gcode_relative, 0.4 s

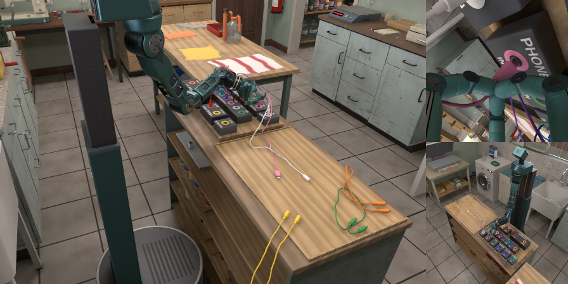R 653 167 974, 74 8 -67, -36 89 -29, 1, tips 0 -10 136, 5 3 134, -9 5 136. Base. Camera -170 -1155 1717, 34 77 -54, 92 -39 1

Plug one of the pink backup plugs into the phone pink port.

G91 G1 X-1.5 Y-0.6 Z-4.4 A0.0 B0.0 C0.0 S0.0
M100 (thumb) 0.0 4.8 -2.3
M100 (index) -5.2 -3.1 -4.7
M100 (middle) 4.0 -3.0 -4.9
